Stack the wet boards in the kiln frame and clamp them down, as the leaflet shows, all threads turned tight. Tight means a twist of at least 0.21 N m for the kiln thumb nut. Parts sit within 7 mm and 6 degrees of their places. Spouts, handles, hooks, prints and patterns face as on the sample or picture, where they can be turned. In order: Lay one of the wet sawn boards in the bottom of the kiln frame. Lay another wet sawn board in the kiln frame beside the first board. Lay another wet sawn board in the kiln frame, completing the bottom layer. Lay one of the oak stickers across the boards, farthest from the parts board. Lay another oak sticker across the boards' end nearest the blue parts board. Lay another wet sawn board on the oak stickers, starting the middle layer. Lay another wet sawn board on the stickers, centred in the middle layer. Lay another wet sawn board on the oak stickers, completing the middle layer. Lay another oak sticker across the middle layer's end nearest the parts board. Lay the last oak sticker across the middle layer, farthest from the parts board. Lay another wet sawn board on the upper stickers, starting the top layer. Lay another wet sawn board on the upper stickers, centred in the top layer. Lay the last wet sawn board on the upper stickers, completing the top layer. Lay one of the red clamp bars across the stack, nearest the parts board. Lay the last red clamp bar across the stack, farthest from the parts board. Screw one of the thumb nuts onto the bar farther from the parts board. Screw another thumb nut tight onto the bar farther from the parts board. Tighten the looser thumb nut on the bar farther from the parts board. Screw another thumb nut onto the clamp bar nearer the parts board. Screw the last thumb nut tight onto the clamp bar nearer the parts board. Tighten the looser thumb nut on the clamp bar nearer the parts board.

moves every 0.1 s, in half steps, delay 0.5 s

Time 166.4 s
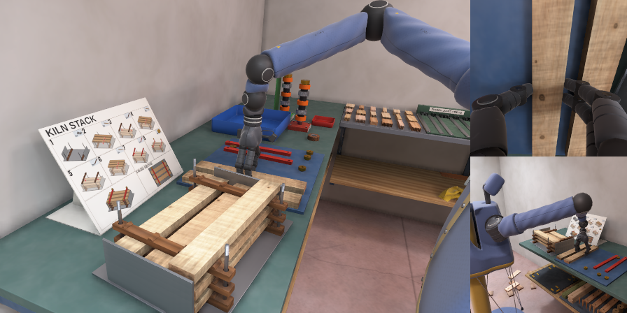C523 R516614496499600499464499407052t500461676i515535678m485535678e615487523

R465422443500464500500e466454466
R463422442500464500500e466454463
R465422441499464498500e466454461
R465422441499462498500e465456459
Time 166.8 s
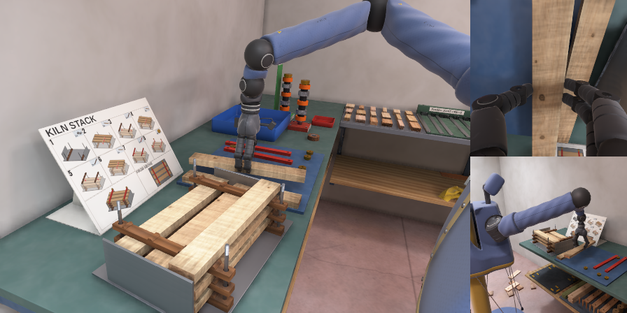C523 R512600489500600500478500402052t500461676i515535678m485535678e612478518

R465426438500462500500e466458461
R468436432500464500500e466462461
R473454423500464500500e463468460
R478472416500464500500e462476462
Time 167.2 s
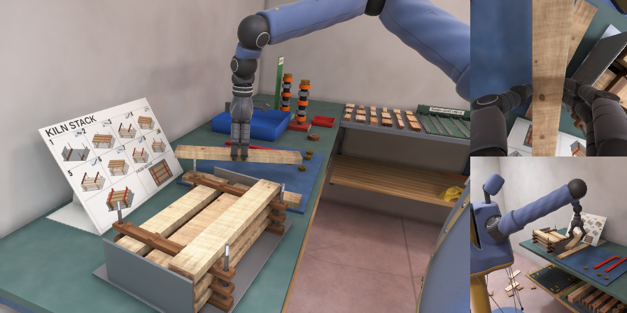C523 R505584477500600500505500400052t500461676i515535678m485535678e605467510

R484490405500464500500e457486466
R488502400500462500500e454494468
R488506397498462501500e452496465
R486508398497464500500e450496464
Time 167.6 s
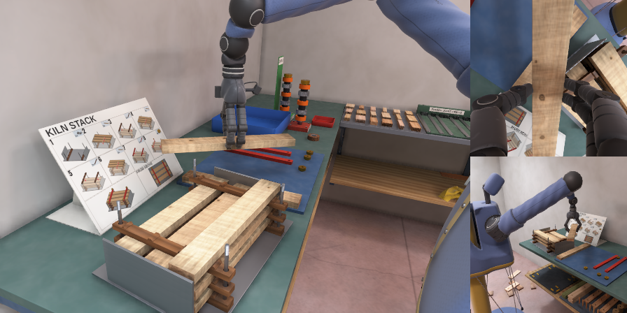C523 R498571463501600500533500406052t500461676i515535678m485535678e597458500

R484506398497464500500e446498459
R479506399500464500500e444500456
R476506402500464500500e443500452
R474506409498466501500e445500452
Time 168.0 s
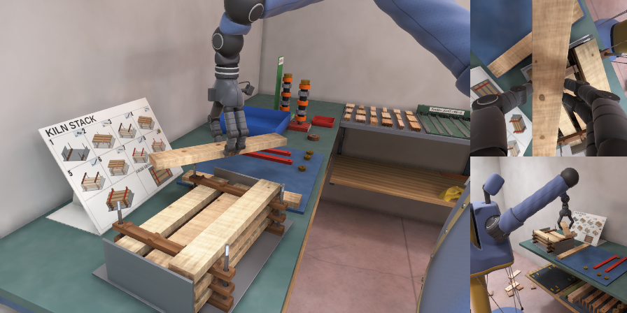C523 R495572442501600500558500418052t500461676i515535678m485535678e588454492

R479504426497472500500e458500460
R483502443497480500500
R488498465498488501500
R494496481500494500500
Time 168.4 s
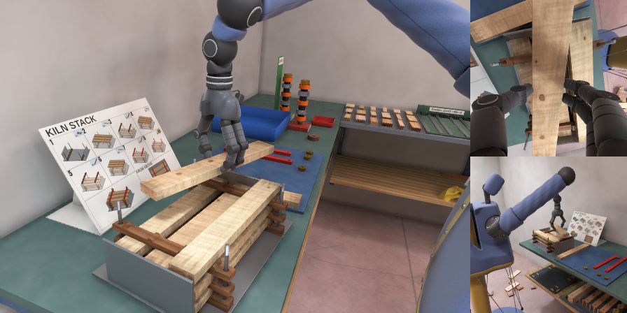C523 R491574421501600500578499437052t500461676i515535678m485535678e576453481

hold
hold
hold
hold
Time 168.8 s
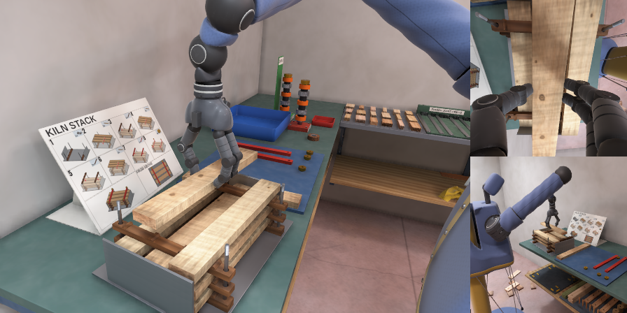C523 R487576409502600499587498450052t500461676i515535678m485535678e568453474

hold
hold
R502502496
R502510496
R502528496
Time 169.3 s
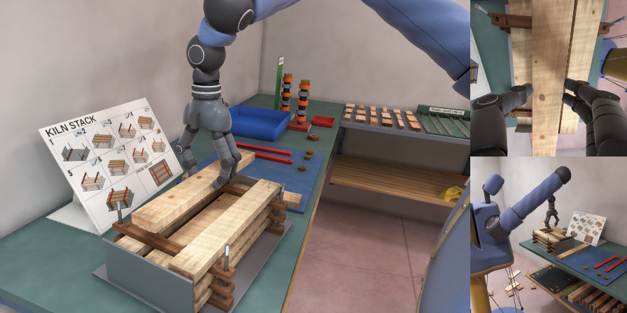C523 R487575408502600499587498451052t500461676i515535678m485535678e568453473

R502544496
R503556495
R502558496e477536507
R502546496e483528504
R503532497t500517496i500486497m500486497e488520505
R503516497t500506499i500495499m500495499
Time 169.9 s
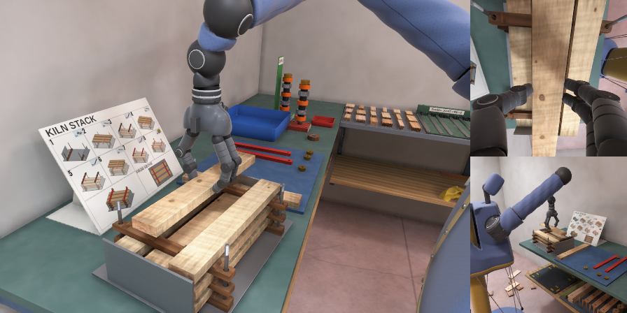C523 R487580408502600500587498451052t500461676i515535678m485535678e565456474

R500504497t500499500i500501500m500501500
R500502497t500498500i500503500m500503500
Rt500498500i500504500m500504500
R499500498t500498500i500504500m500504500
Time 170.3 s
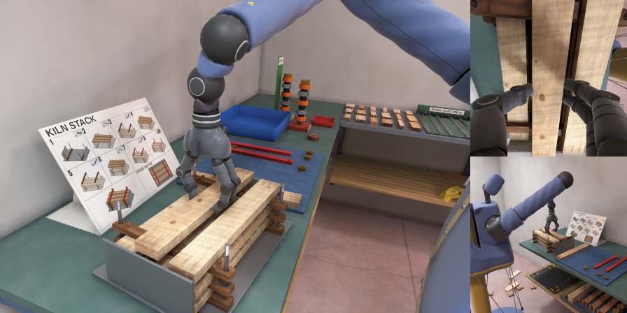C523 R487592407502600499587498451052t500461676i515535678m485535678e561462475

Ri500504500m500504500
R500500497t500500499i500504500m500504500
hold
Rt500501500
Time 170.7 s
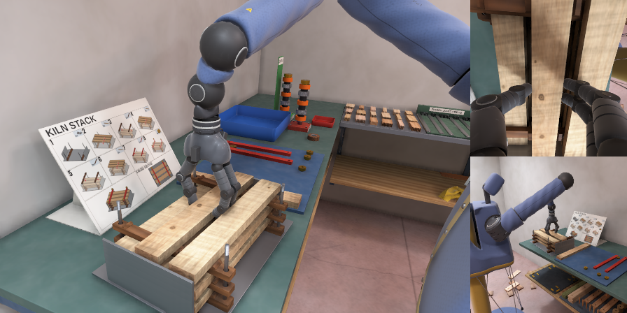C523 R487593408502600499587498451056t500458677i515536678m485536678e561463475

Ri500503500m500503500
hold
R502496496i500503501m500503501
R503492497
R504484505500504500500i500503501m500503501
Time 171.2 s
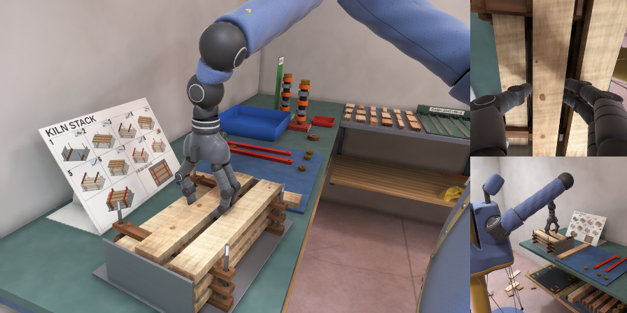C523 R487594408502600499587498451059t500457676i515539678m485539678e561463475

R508476512500508500500
R512472526501516502500i500502500
R518472540501524502500i500501499
R523478551500530500500i500500499m500500499
R527484559502534499500e544500542
R528488560502536499500e542502540
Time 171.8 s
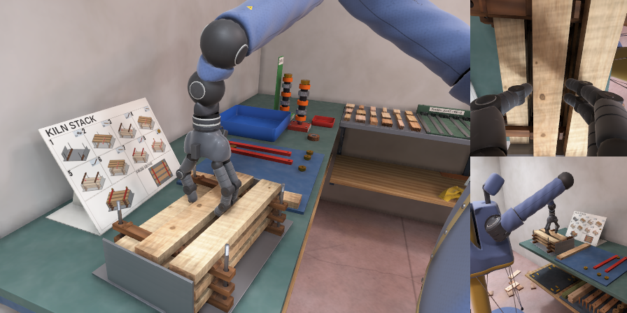C523 R488591409502600499586498449062t500457676i515542679m485542679e563462476

R528488560502536499500e545504540
R527488562502536499500e546506542
R527490562502536499500e546508542
R527490559502536499500e544510539
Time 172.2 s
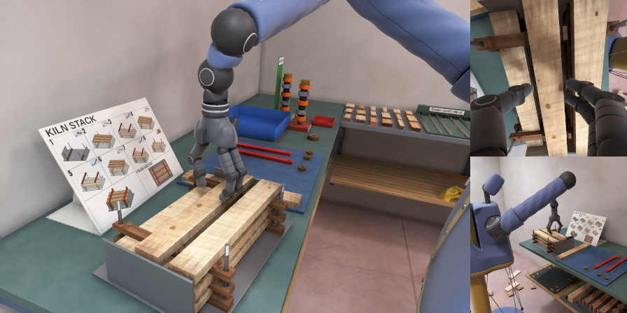C523 R492587420501600499573499432062t500457676i515542678m485542678e572461484

R524494556502536499500e541512536
R522494553501536502500e539512533
R519496550501536502500e537512531
R519498550502536499500
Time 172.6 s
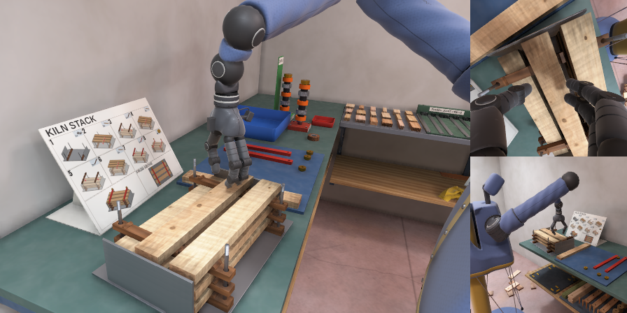C523 R498584434501600499552499415062t500457676i515542678m485542678e582461493

R518500548502536499500
R518502548503536500500
R519504550501536502500
R520506551500536500500e535518528
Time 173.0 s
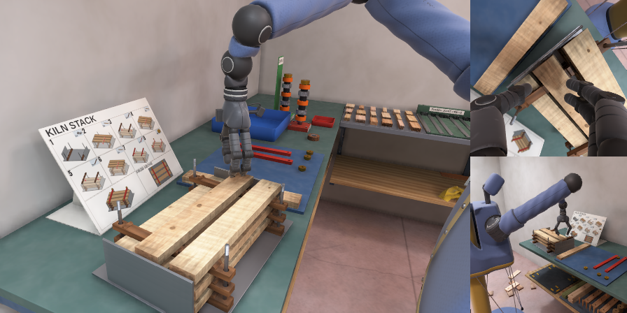C523 R503583447500600499527499404062t500457676i515542678m485542678e592463501

R520510551500536500500e532518525
R520514548502536499500e529522525
R519518547502534499500e529524525
R515516539501528502500
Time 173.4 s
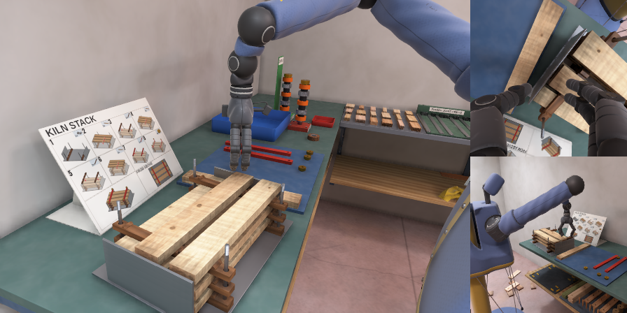C523 R506584458500600499500499400062t500457676i515542678m485542678e599467507

R513512528501520502500
R510506515502512499500
R505502506502506499500
hold
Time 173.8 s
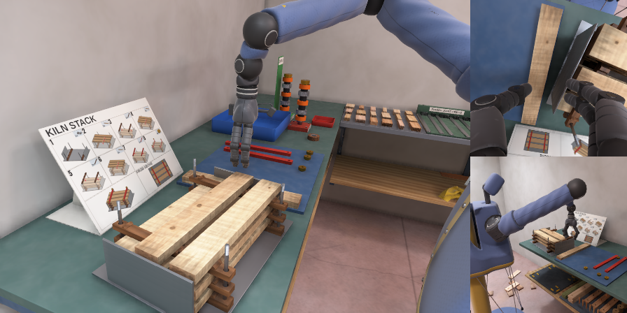C523 R510588470500600499473499404062t500457676i515542678m485542678e606470512

R502498499
hold
hold
hold
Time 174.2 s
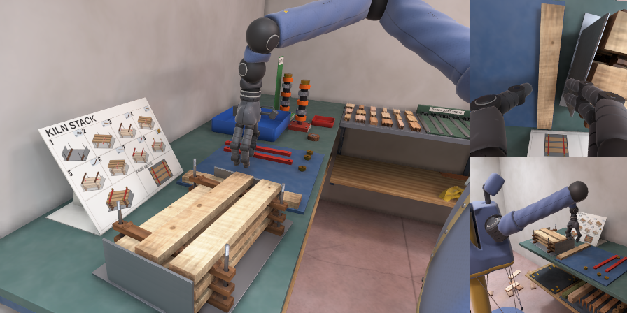C523 R512590474500600500463500407062t500457676i515542678m485542678e609473514

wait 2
R500506497
R500518497
R500544497
R500568497e484540512
R500582497e480548514
R500580497e480550514
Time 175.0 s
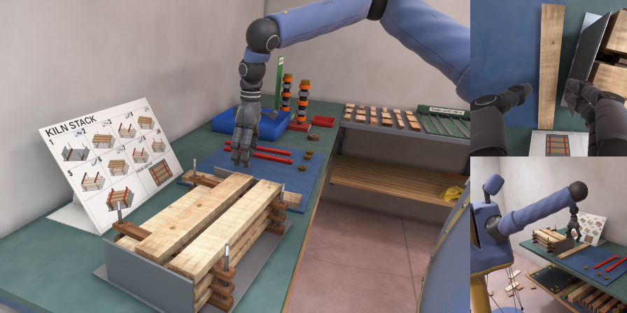C523 R512590474500600500463500407062t500457676i515542678m485542678e609473515

R500566494e485544513
R501548492m500505501e484532506
R498530489
R495512491t500504500i500496500m500502501
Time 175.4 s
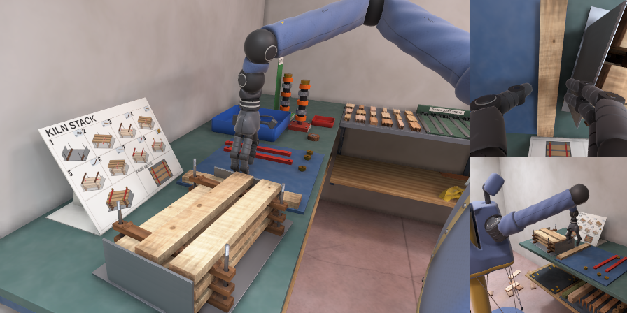C523 R512602475500600500463500407062t500457676i515542678m485542678e605480517

R496512493t500505500i500495500m500502501
hold
R498510491t500505500i500501500
Rt500507498i500495499m500493498
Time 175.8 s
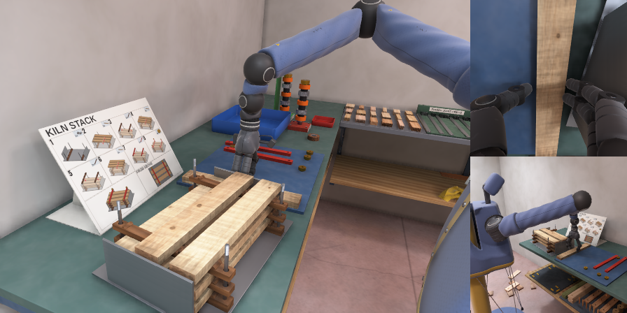C523 R513614475498600497463497407060t500457676i515542678m485537677e606487519

Rt500516496i500488498m500487497
Rt500523493i500482496m500481495
Ri500484497
R498494491t500524493i500484496m500482495
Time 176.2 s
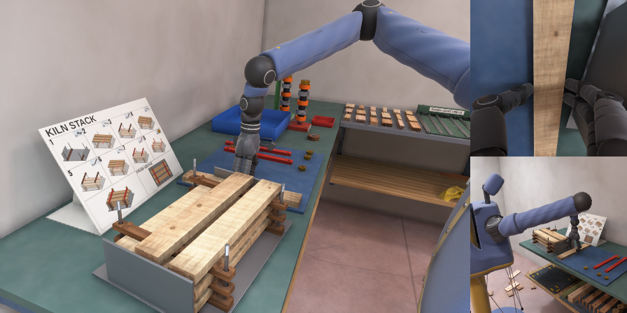C523 R513616475498600497463496407055t500461676i515539678m485538679e605488520

R496488493
R495470494506496498500
R492448497504492499500
R487424503502486499500e504456483
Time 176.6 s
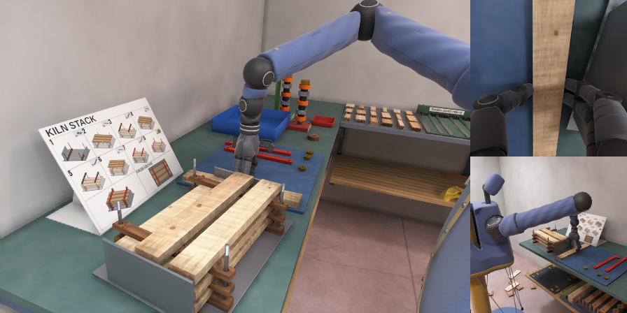C523 R513616475499600497463497407052t500462676i515536678m485536678e605488519

R479408510502478499500e506444479
R475400517503472500500e503442476
R473398521503466500500e503446476
R472406511500464500500e496452474
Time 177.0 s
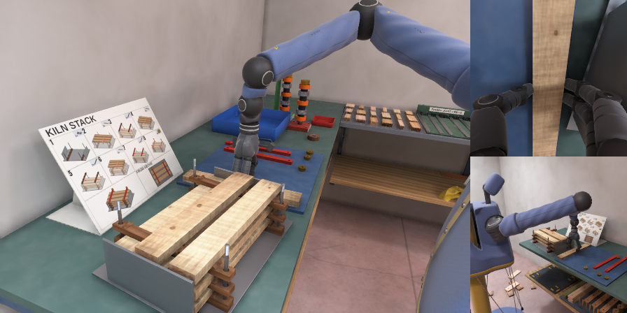C523 R512613475499600499464499407052t500462676i515536677m485536678e605485518

R469414492500464500500e488454471
R467428468501464502500e477458467
R467440446501462502500e469462464
R467448431500462500500e462466462
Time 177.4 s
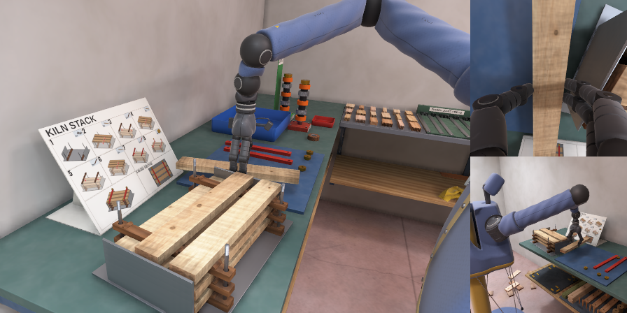C523 R508595478500600499481499402052t500462676i515536677m485536678e606473514

R466452424500464500500e460470460
R466454421498464501500e460472460
R468454420498462501500e462472459
R468456420498464501500e461472457
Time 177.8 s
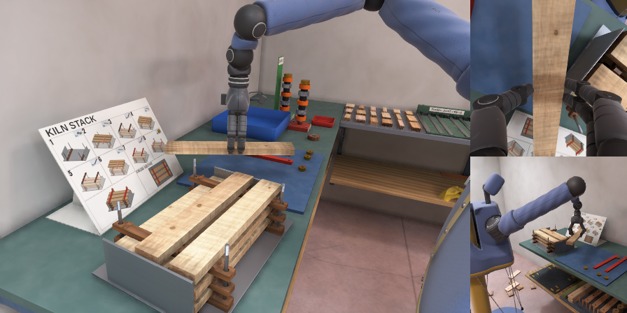C523 R502579475500600499509499400052t500462676i515536677m485536678e602463506

R468460420498464501500e460474453
R463470423500464503500
R462486425500464503500
R456508427498462501500
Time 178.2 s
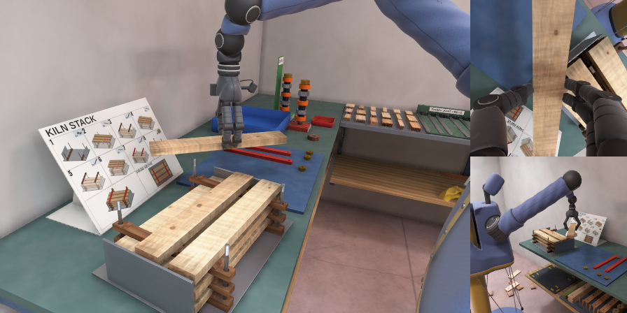C523 R495569459500600498536498407052t500462676i515536677m485536678e594455497

R453526430498462501500e436510460
R451538434498464501500e435516458
R455540438498468501500e439520463
R463536448500472503500e450522469
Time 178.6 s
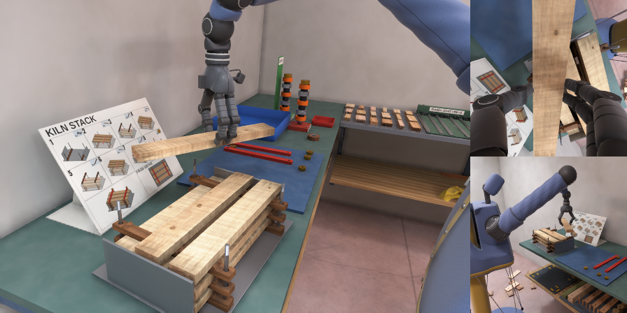C523 R487563443500600498560499420052t500462676i515536677m485536678e585450486

R472526458500478503500e462518477
R483514475500488503500e477514488
R491504487498494501500e488508495
hold
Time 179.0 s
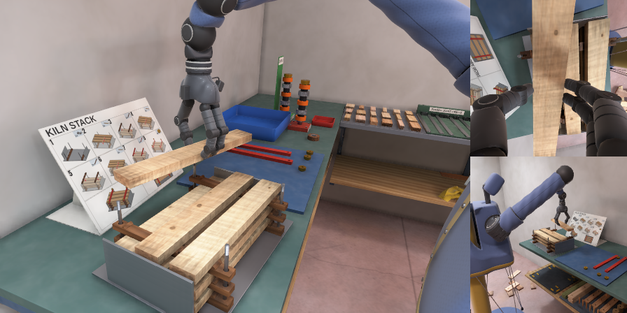C523 R477570428501600498580498439052t500462676i515536677m485536678e571453477

hold
hold
hold
hold
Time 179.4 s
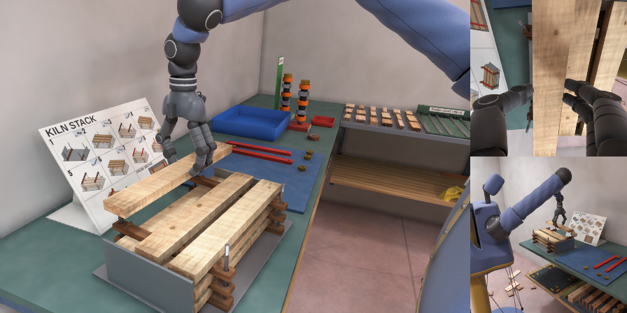C523 R472575421500600498587499451052t500462676i515536677m485536678e565455472

hold
R502500496
R502510496
R502528496
R500544494
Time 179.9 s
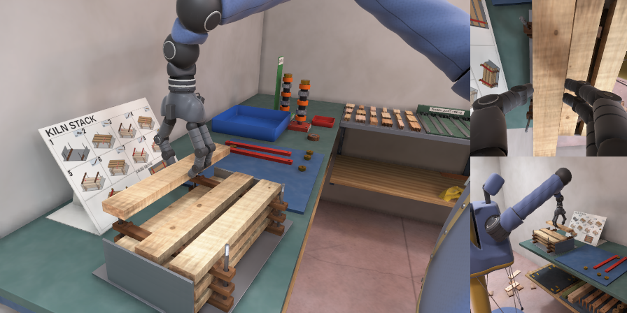C523 R472575421500600497587498451052t500462676i515536677m485536678e565455472

R500556494
R502556496
R502546496
R502530496t500518495i500489498m500486496
R502516496t500506499i500496500m500495499
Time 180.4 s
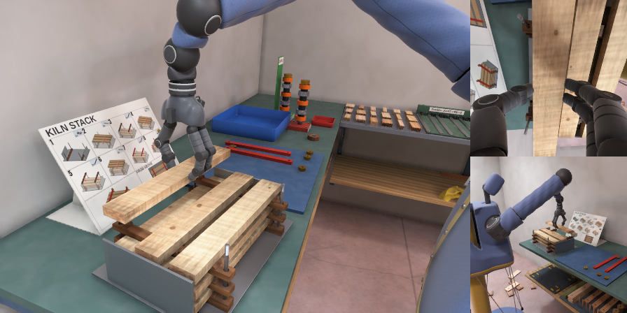C523 R472580421501600497587498451052t500462676i515536677m485536678e563459474

Rt500499500i500501500m500501500
R502504496t500498500i500503500m500503500
R500502497t500498500i500504500m500504500
R500502497i500505500m500505500
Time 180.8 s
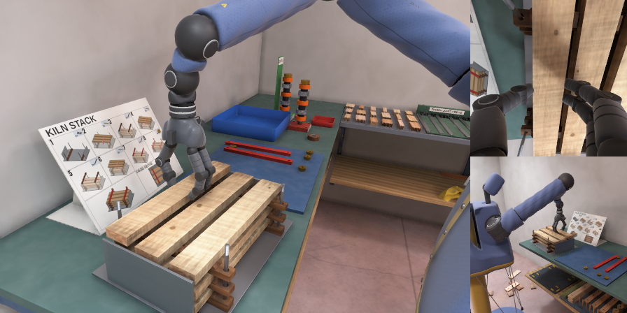C523 R472592420501600497587498451052t500462676i515536677m485536678e560465476

R499502498
Ri500504501m500504501
Rm500504501
Ri500503501
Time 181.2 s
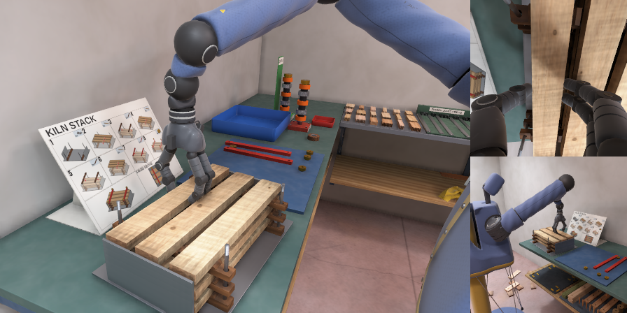C523 R472593421501600497587497451056t500458677i515536677m485537678e560466476

hold
Ri500503500
R502498496
R503492497m500503500
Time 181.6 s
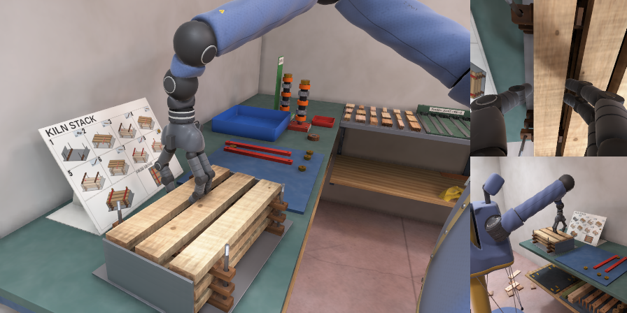C523 R471593421501600497587497451059t500458677i515540677m485540678e559466476

R502482506501502502500e508488501
R503470516501504502500
R504466539500508500500i500499500
R505470561500512500500t500504500i500496501m500495500
R508476586500516500500t500512500i500489501m500488500
R511484596502518499500t500512500i500489501m500488500
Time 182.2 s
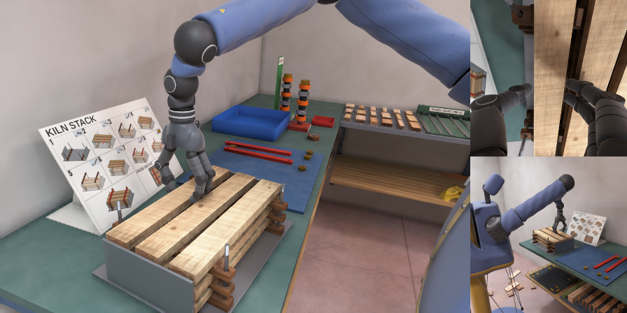C523 R471592421501600497587498451062t500458677i515542677m485542678e560465476

R516490602502522499500t500511500i500488500m500487500e538504538
R521494601502524499500t500503499i500497499m500497499e541504539
R531498600502528499500t500510497i500492498m500492498e546510545
R538502596502530499500t500502499i500498499m500497499e549514548
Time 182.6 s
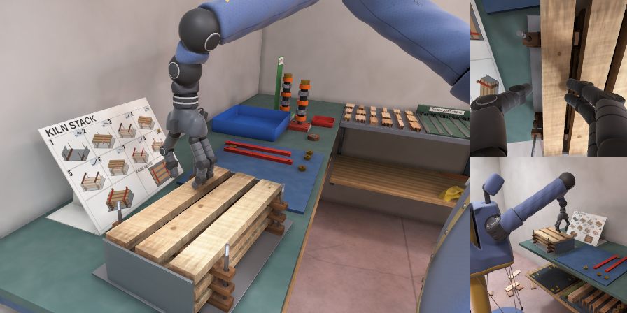C523 R472586434500600497583498444055t500461677i515539678m485539678e567462481

R545506596503532500500t500509498i500492498m500491498e550518549
R547508594503534500500t500497502i500499501m500500501e552518548
R547508594502536499500t500503500i500497500m500497500e552520545
R547508594502536499500t500495502i500502502m500503502e551520544
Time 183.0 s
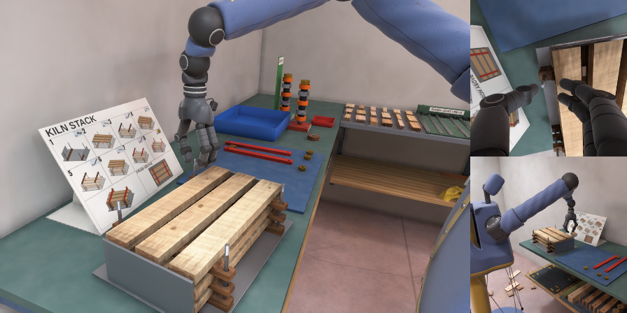C523 R477585457500600497571498430034t500472676i515529678m485529678e577463491

R548508593502534499500t500497501i500501501m500502501e551522541
R548506593502534499500e551520538
R550506595502536499500
R548506596502536499500
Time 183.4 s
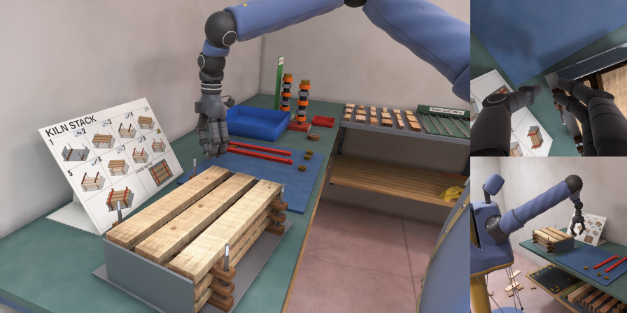C523 R486587478500600497551498414026t500475676i515525677m485524677e590466501

R548508593502534499500
R548508593503534497500e541520526
R550510592503534497500e541518523
R553512589503536500500e543524526
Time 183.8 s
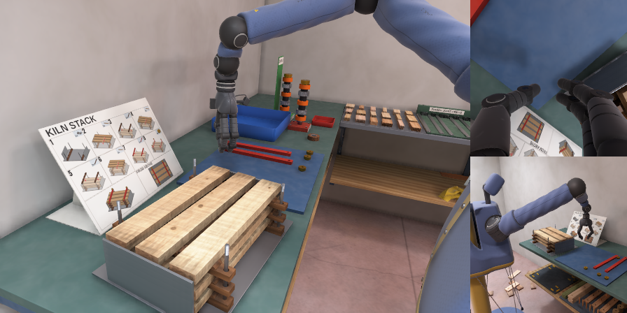C523 R496589499499600497527498404030t500473677i515526678m485526678e602470510

R557518585503536500500e548530528
R562524584502536499500e546532526
R562526578502534499500e545532525
R560526570502532499500e544532523
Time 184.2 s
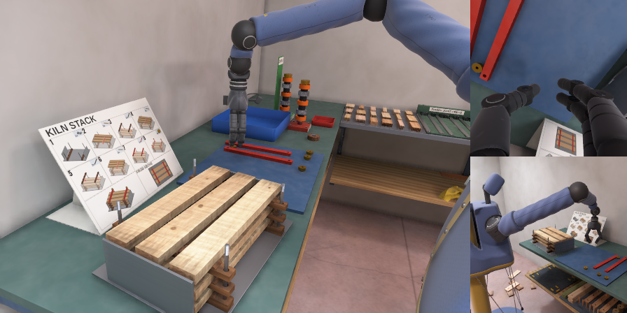C523 R506591520500600498502498400030t500473677i515526678m485526678e613474517

R551522556503526500500e534528518
R539514543503520500500
R524506524502512499500
R512502511502506499500
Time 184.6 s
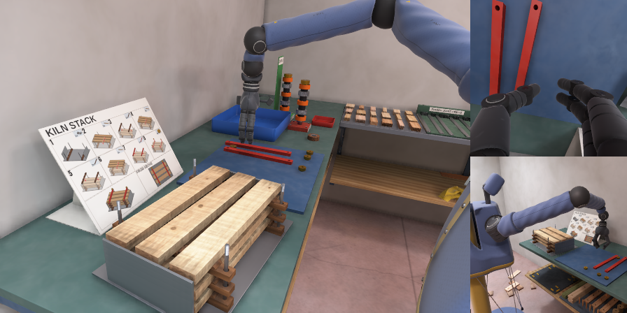C523 R519596539500600498475498403030t500473677i515526678m485526678e624480522

hold
hold
hold
hold
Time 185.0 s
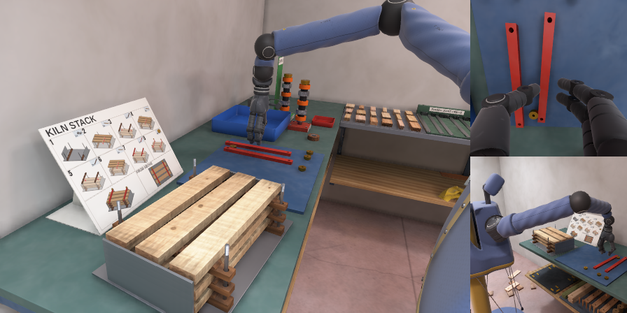C523 R528600550499600499460499408030t500473677i515526678m485526678e631483525

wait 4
R500502497
R499512498
R499530498
R497548497
R499554496
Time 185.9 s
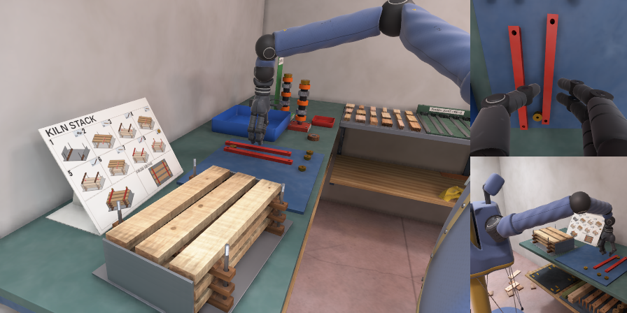C523 R528601550500600500460499409030t500473677i515526678m485526678e631484525

R500548497e499554517
R502534499
R503524497
R502510496
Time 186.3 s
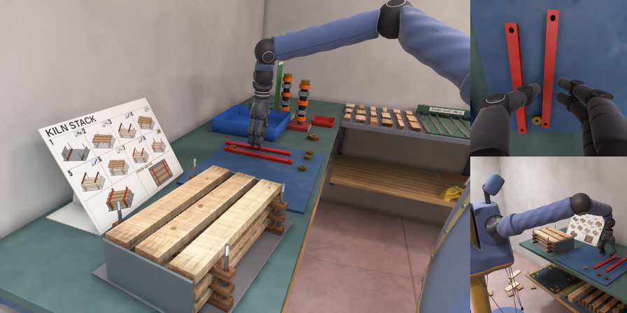C523 R528608550500600499460499409030t500473677i515526678m485526678e630487526

R500502494t500504500i500495500m500495500
R500502497t500506500
Rt500505500i500494500m500495500
Rt500505500i500494500m500494500
